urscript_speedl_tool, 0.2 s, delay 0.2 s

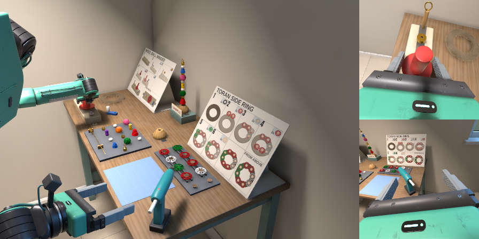R -151 477 528, 74 19 64, 67 -12 -73, 110. L -520 660 1508, -38 63 67, 87 0 50, 70. Base. Camera 742, 0 46 89, 100 0 0

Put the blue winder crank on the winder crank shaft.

speedl(in_tool([0.000, 0.000, 0.000, 0.00, 0.00, 0.00]), a=5) # right
rq_move(0) # right
speedl(in_tool([0.000, 0.002, -0.007, 0.00, 0.00, 0.00]), a=5) # left
rq_move(75) # left
set_base([0.000, 0.000, 0.00])
